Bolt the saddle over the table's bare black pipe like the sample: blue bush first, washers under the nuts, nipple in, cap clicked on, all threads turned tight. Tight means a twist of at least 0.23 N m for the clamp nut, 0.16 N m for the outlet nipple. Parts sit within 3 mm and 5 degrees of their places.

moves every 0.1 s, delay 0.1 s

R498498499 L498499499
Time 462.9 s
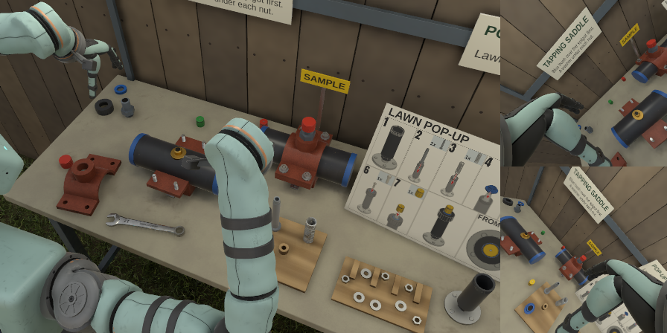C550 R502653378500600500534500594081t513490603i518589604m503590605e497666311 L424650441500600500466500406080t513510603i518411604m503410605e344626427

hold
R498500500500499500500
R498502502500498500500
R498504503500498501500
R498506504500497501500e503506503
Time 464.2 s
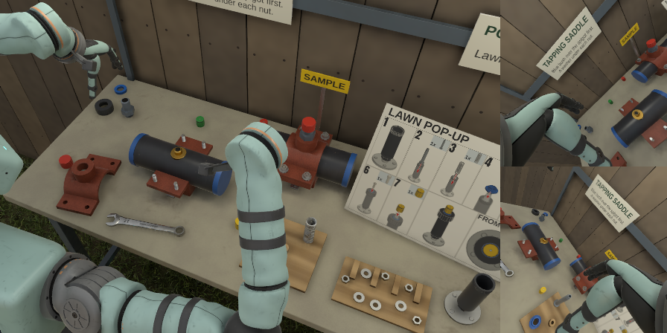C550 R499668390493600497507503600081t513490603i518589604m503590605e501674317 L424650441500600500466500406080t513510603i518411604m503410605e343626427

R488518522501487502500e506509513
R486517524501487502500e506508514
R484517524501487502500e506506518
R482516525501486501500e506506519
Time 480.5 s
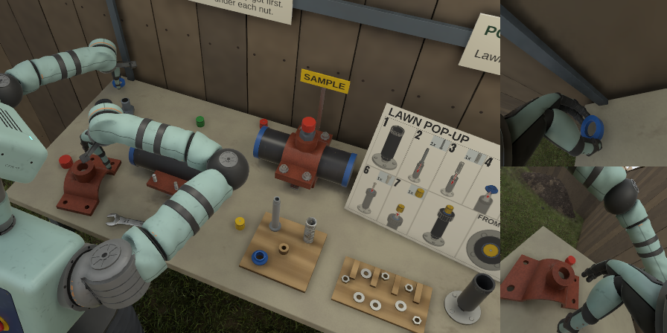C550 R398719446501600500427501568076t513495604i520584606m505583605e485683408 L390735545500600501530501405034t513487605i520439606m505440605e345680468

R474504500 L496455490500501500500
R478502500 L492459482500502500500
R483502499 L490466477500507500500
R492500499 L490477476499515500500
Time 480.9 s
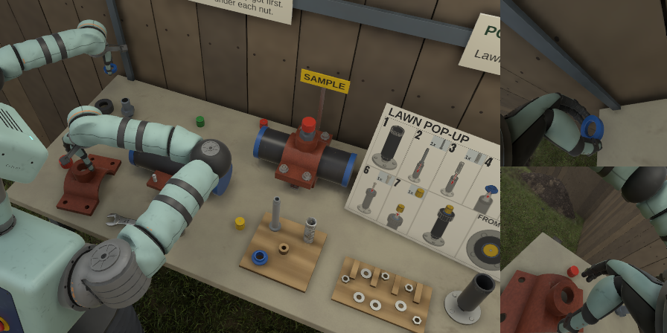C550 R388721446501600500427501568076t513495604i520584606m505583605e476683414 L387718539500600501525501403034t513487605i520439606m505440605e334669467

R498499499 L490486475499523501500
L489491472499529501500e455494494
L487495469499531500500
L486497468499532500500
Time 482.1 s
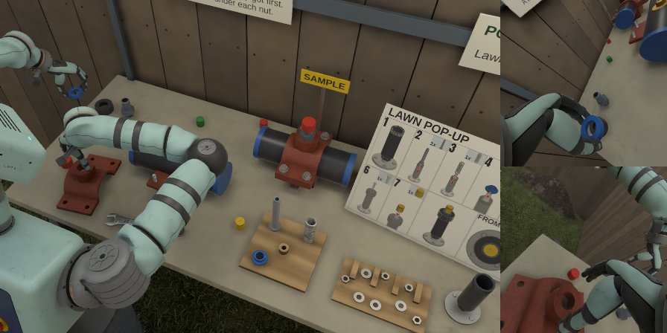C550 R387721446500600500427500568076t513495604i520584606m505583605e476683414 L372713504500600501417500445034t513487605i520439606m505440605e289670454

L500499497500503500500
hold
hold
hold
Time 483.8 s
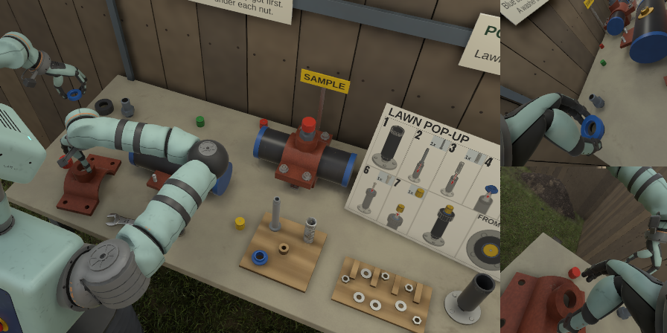C550 R388723446500600500427500568076t513495604i520584606m505583605e477684414 L372714503500600501415500447034t513486605i521439606m505440605e289670454

R502515499
R501513499
R500511499
R500509498
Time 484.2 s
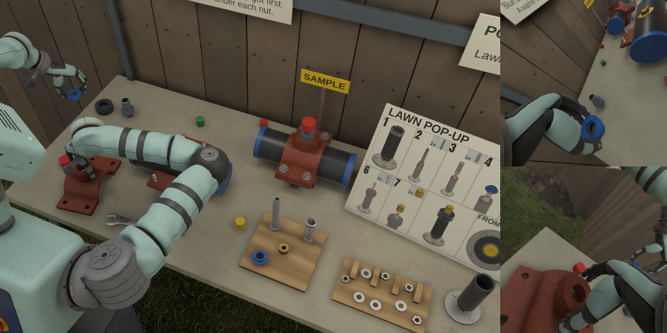C550 R388730446500600500427500568076t513495604i520584606m505583605e477690413 L372714503500600501415500447034t513486605i521439606m505440605e289670454

R500506498
R501503499
R501500499
hold
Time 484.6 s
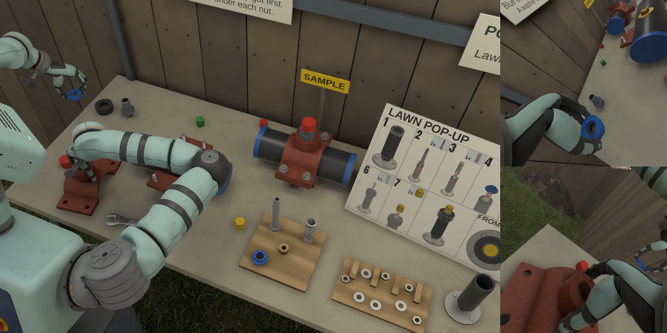C550 R388733446500600500427500568076t513495604i520584606m505583605e477692413 L372714503500600501415500447034t513486605i521439606m505440605e289670454

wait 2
Rt500506500i500496500m500495500
hold
Ri500496500m500495500
Rt500505500i500497500m500495500
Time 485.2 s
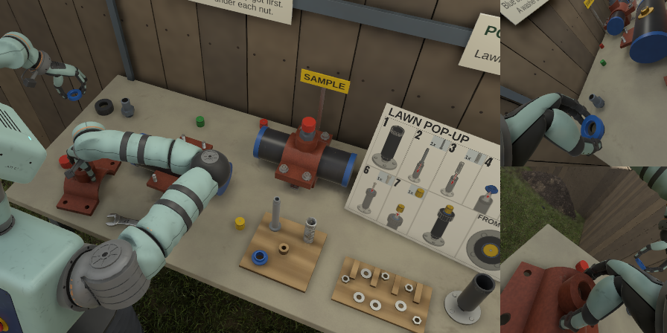C550 R388733446500600500427500568066t513501605i520580606m505579605e477692413 L372714503500600501415500447034t513486605i521439606m505440605e289670454

Rt500505500i500497500m500495500
Rt500505500i500497500m500495500
Rt500505500i500497500m500495500
Rt500505500i500497500m500495500
Rt499500500i500497500m501500500
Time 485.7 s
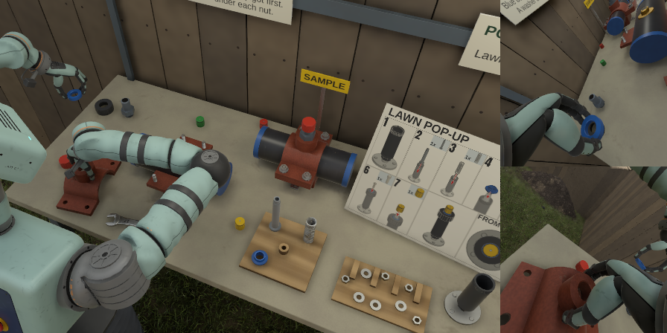C550 R388733446500600500427500568055t513506604i520574606m506573605e477692413 L372714503500600501415500447034t513486605i521439606m505440605e289670454

Ri500497500m500501500
Rt500499500i500496500
Rt500510500i500497500m500495499
Rt502531494i499486499m500484497
Rt504548483i498476496m499476493
Rt505551478i498473495m499473492
Rt506552476i498471493m499471490
Ri498470493 Lt502488498i498506499m500505498
R500497500
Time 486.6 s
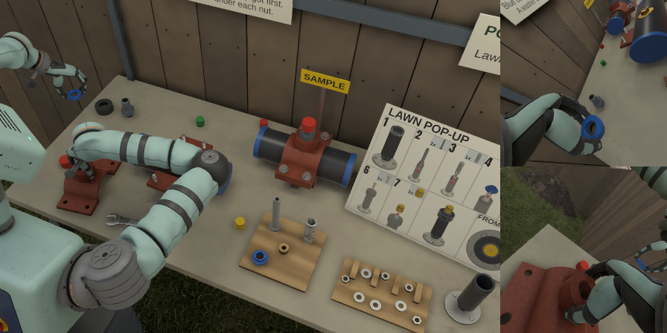C550 R388733446500600500427500568049t513510605i520572605m504572605e477692413 L372714503500600501415500447034t513486605i521438606m505440605e289670454

R500495499m501471491
R500492499
R500489498
R499484498
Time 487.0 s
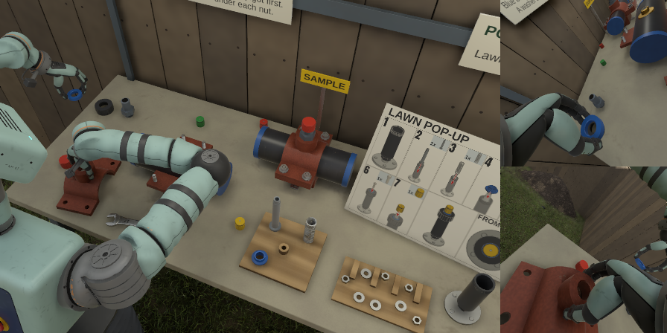C550 R388732447500600499427501568049t514510605i522571605m505571605e477691413 L372714504500600500415500447034t514486605i520438606m505440605e289670454

R499479498t505552475i496472494
R500475497
R501466497
R500461498
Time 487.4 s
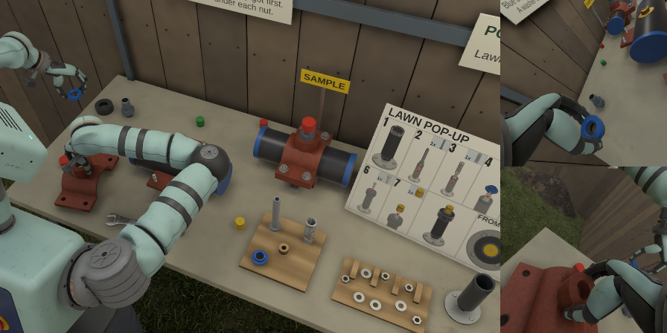C550 R388726446501600500427501568049t514510605i523571605m505572606e477685413 L372714504500600501415500447034t514486605i520438606m505440605e289670454

R500458499e500482499
R501456498e498482499
R504453497e502474495 L507497493500501500500t499488498
R508451496e505472492 L519494484500504500500
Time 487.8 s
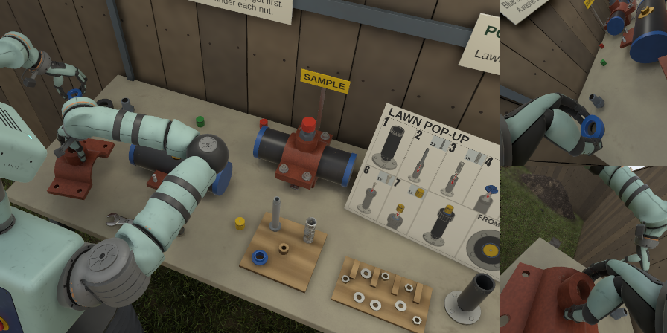C550 R388710446500600500427500568049t514510605i523572605m505572606e477675412 L373714503500600500415500447034t514486605i520438606m505440605e289670454

R517453493e511476487 L530491475500507500500e519496509
R527459491e519483482 L538490470500510500500e523495512
R536469489e526491477 L542490468500510500500e527496513
R541480488e530499474 L542490467500510500500
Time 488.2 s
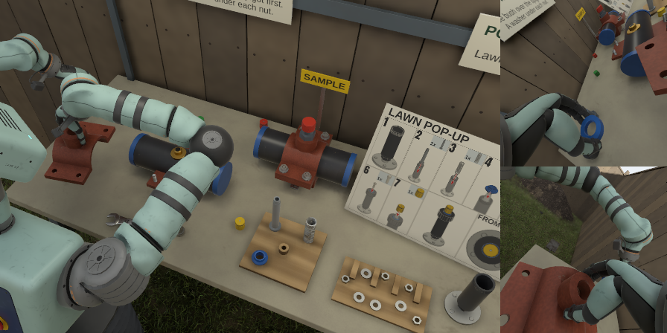C550 R395695445500600500427500568049t514510605i523572605m506572606e481668408 L384711495500600500410500455034t513486605i520438606m505440605e295668457

R543488487500500500500e532505471 L541490467500510500500
R544492487e531506468 L541490467500510500500
R545493487e528505466 L540490468500510500500
R544494487e526505464 L537490470500510500500
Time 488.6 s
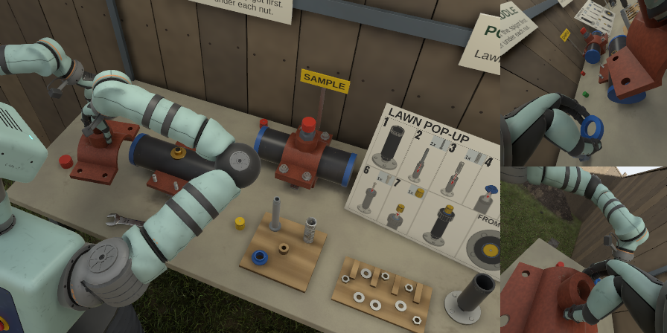C550 R416691440500600500427499568049t514510605i523572606m506572606e498670391 L405707480499600500404500471034t513486605i520438606m505440605e312665463

R543494487e522506465 L534491473500509499500
R541494487 L529492476500507499500
R539494489 L523493479500506499500
R536494490 L519494483500505499500
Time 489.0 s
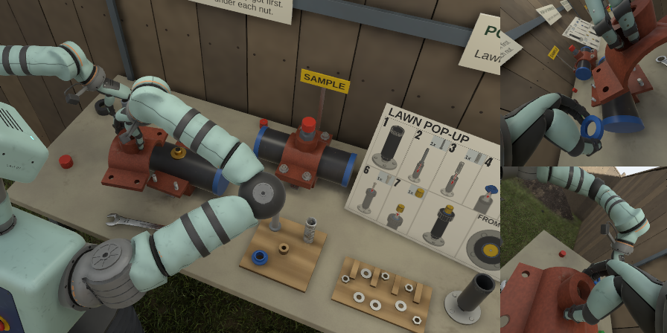C550 R433691435500600500427499568049t513510605i523572606m506572606e506672379 L419705471499600500402499482034t513486605i520438606m505440605e322664465

R531494491 L512495489500504500500
R528494491 L504497494
R524494492 L499498497500500499500
R521494493 L497498499
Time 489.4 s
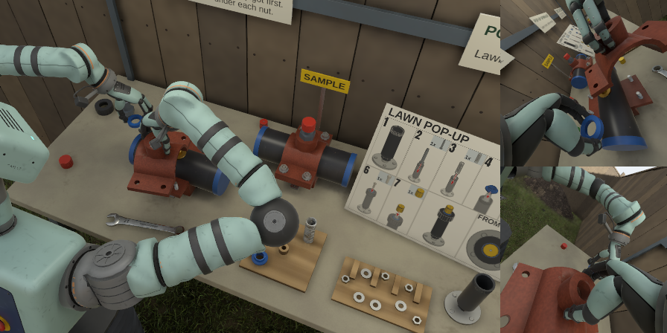C550 R450691431500600500427499568049t513510605i523572606m506572606e511674363 L425703466499600500401499488034t513486605i520438606m505440605e328663465

R517494494
R514493495
R509493496
R503493498
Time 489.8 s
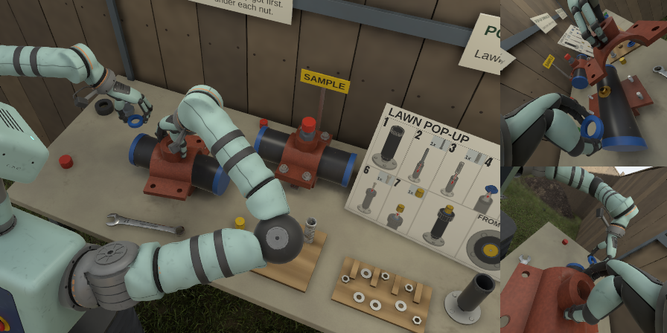C550 R458691430500600500427500568049t513510605i523572606m506572606e512674358 L425703466500600500401500488034t513486605i520438606m505440605e328663465

R499493499
hold
hold
hold
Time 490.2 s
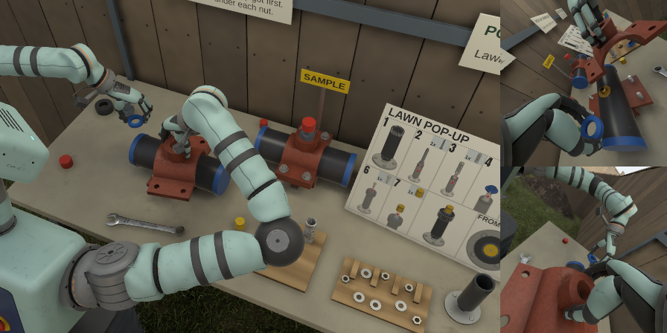C550 R458691430500600500427500568049t513510605i523572606m506572606e512674358 L425703466500600500401500488034t513486605i520438606m505440605e328663465

hold
hold
L497498499
L496498499
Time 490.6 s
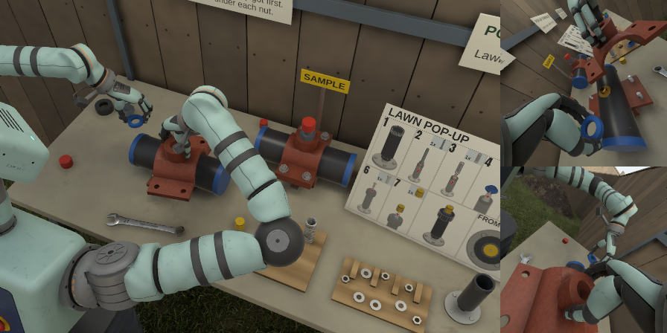C550 R458691430500600500427500568049t513510605i523572606m506572606e512674358 L425703466500600500401500488034t513486605i520438606m505440605e328663465

hold
hold
hold
B500494500
B500481500
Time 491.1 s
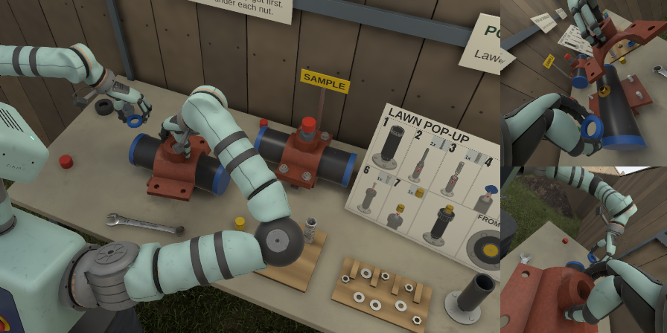C550 R458691430500600500427500568049t513510605i523572606m506572606e513674357 L425703466500600500401500488034t513486605i520438606m505440605e328663465

L500498497 B499465500
B499454500
B499449500
L502497497 B499451500
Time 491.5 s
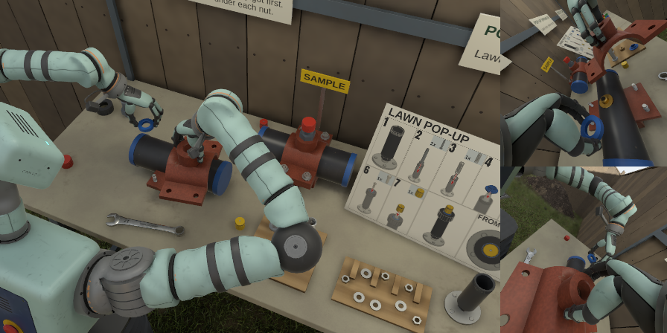C550 R473691423500600500427500568049t513510605i523572606m506572606e530674349 L439703459500600500401500488034t513486605i520438606m505440605e345663457

B499460500
B499475500
hold
hold
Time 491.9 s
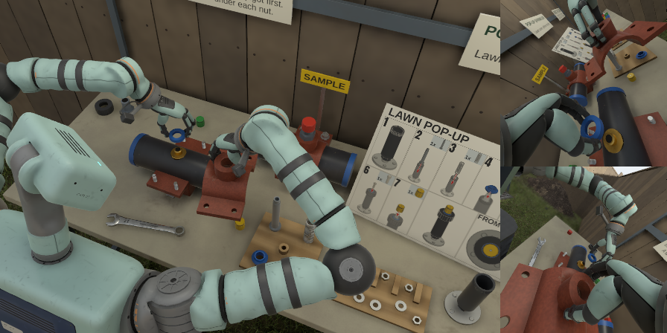C550 R488691416500600500427500568049t513510605i523572606m506572606e541674346 L454703453499600500401499488034t513486605i520438606m505440605e355663452

hold
hold
hold
hold
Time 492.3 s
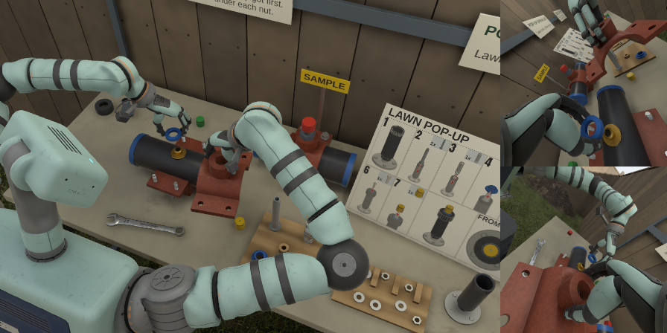C550 R485691418500600500427500568049t513510605i523572606m506572606e540674345 L451703454500600500401500488034t513486605i520438606m505440605e355663453

hold
hold
hold
hold
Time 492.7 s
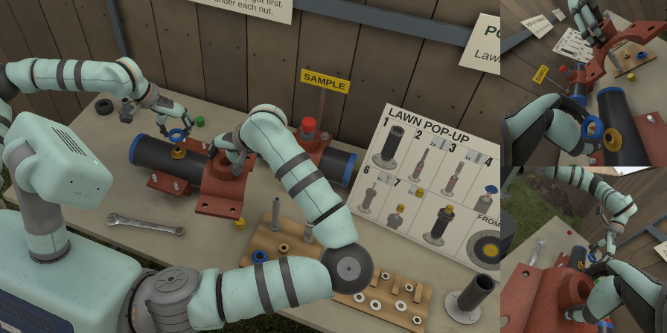C550 R486691417500600500427500568049t513510605i523572606m506572606e540674345 L453703453500600500401500488034t513486605i520438606m505440605e355663453

R499492498 L498507498
L498515498
L498515499
L497512499
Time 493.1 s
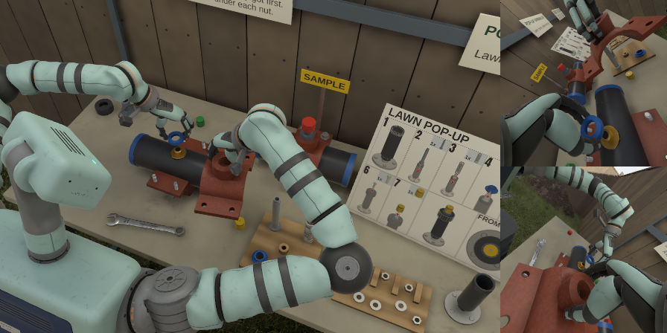C550 R487691417500600500427500568049t513510605i523572606m506572606e540674345 L452708453500600500401500488034t513486605i520438606m505440605e355666453

L497506499
hold
L498498498
L498498498
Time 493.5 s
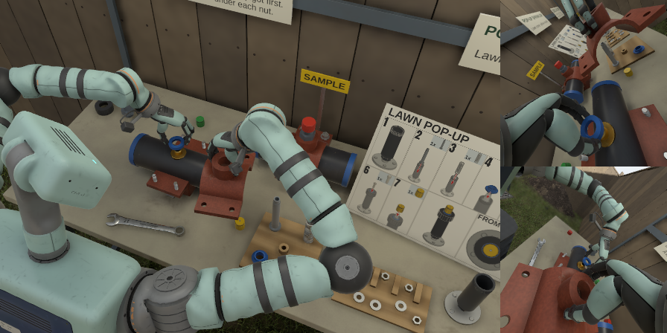C550 R486691417500600500427500568049t513510605i523572606m506572606e540674345 L452711454500600500401500488034t513486605i520438606m505440605e355667454

hold
hold
hold
L498505499
L498512499500501500500
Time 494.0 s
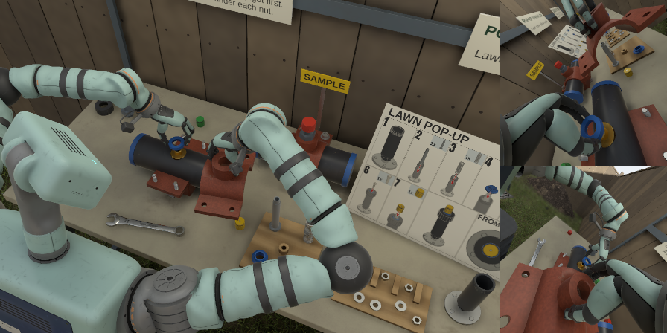C550 R486691417500600500427500568049t513510605i523572606m506572606e540674345 L452711454500600500401500488034t513486605i520438606m505440605e355668454

L497513499
L497511498
L498508498
L498506498
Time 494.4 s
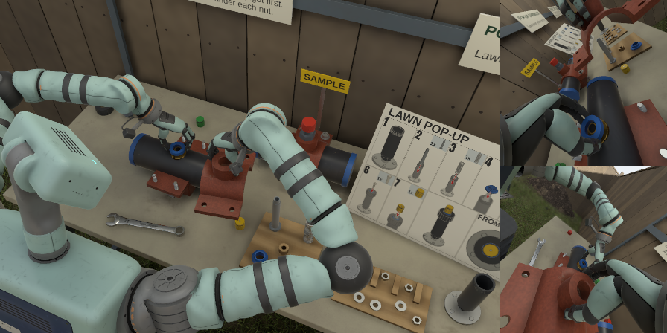C550 R486691417500600500427500568049t513510605i523572606m506572606e540674345 L452717454500600500401500489034t513486605i520438606m505440605e355671455

L498503499
hold
hold
hold
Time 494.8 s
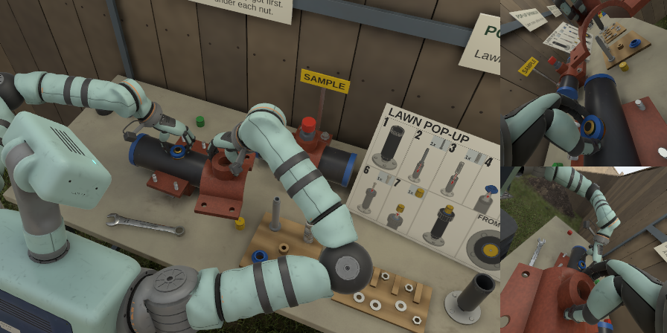C550 R486691417500600500427500568049t513510605i523572606m506572606e540674345 L452719454500600500401500489034t513486605i520438606m505440605e355671455

hold
Lt501494499i500503499m500502499
Lt500499500i500501500m500501500
Lt500501500i500499500m500499500
Lt500501500i500498500m500498500
Lt500502500i500497500m500497500
Lt500503500i500497500m500497500
Lt500507500i500492500m500491500
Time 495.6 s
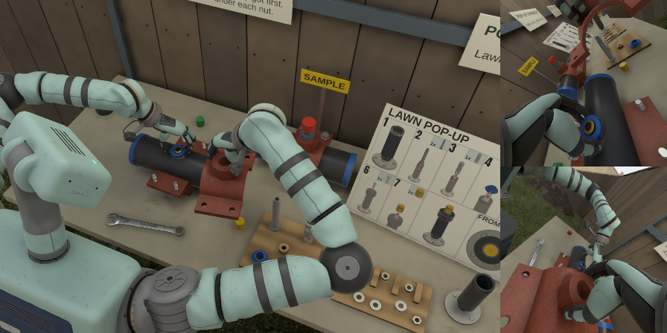C550 R486691417500600500427500568049t513510605i523572606m506572606e540674345 L452719454500600500401500489040t513489605i520435606m505437605e355672455

Lt500504500
hold
hold
R495492502 L498496498
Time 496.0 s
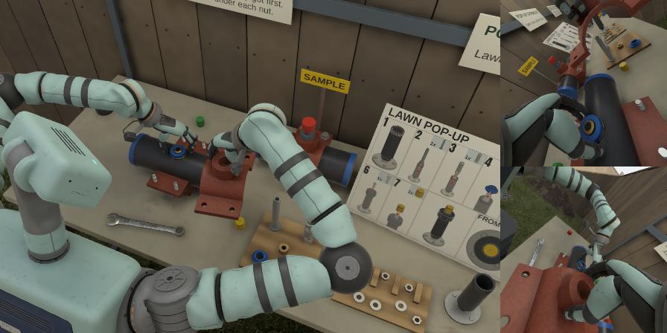C550 R486691417500600500427500568049t513510605i523572606m506572606e540674345 L452719454500600500401500489052t513493605i520428606m505429605e355672455

R490492507500502500500 L498493498
R484493513500503500500 L498490499
R480493518501503500500 L498486500
R476493522501504500500 L494479501
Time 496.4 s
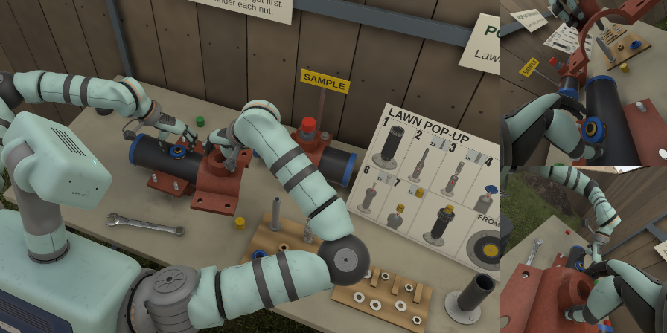C550 R482691421500600500429500570049t513510605i523572606m506572606e539674353 L452716453500600500401500489052t513493605i520428606m505429605e355670454

R473493525501505500500 L488472503
R470492528501506500500 L476473508
R468492530501506500500 L463480514
R467493531501506500500 L455488517
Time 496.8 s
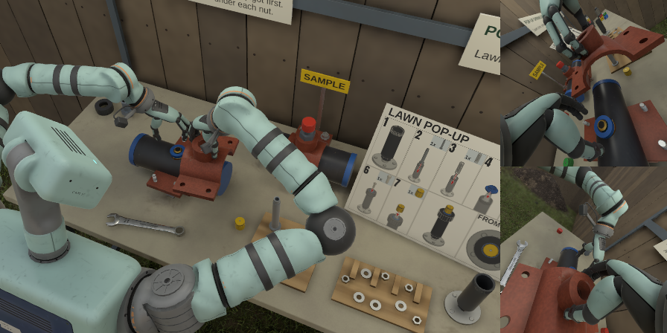C550 R471691434500600500434500575049t513510605i523572606m506572606e532673370 L445707457500600500401500489052t513493605i520428606m505429605e345666452

R469494530501506500500 L454495518
R472497527501505500500 L458499516
R476502523501503500500 L464502513e472503491
R481507518502502500500 L473505510
